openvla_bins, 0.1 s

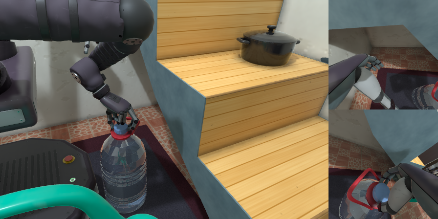R -169 64 884, -3 85 53, 99 11 -12, 45, tips 6 13 138, 25 70 140, 7 75 139, -9 34 59, -22 34 53. L -299 -263 1021, 17 98 13, -57 21 -80, 114, tips 15 24 137, 21 -109 141, 4 -109 141, -13 -110 136, -28 -111 118. Camera 501, 3 -86 -52

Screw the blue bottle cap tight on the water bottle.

128 128 128 128 132 130 64 127 129 128 128 128 128 128 128 128 128 129 128 128 128 128 128 128 128 128 128 128 255 128 128 128 128 128 128 128 128 128 128 128 128 128 128 128
